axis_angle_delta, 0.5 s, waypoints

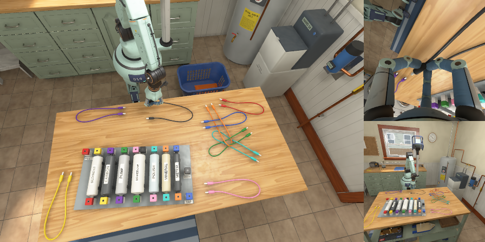R 339 57 71, -3 -16 -99, 100 8 -4, 8, tips 0 -15 133, 8 7 131, -4 10 129. Base. Camera 894 81 937, -42 13 -90, 20 98 4

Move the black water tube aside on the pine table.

position: -0.5 -1.1 -5.9; rotation: 0.00 0.02 1.00 12.7; gripper: 0.0; thumb: 0.0 1.4 -0.9; index: -1.3 -1.0 -1.1; middle: 0.8 -1.2 -0.9
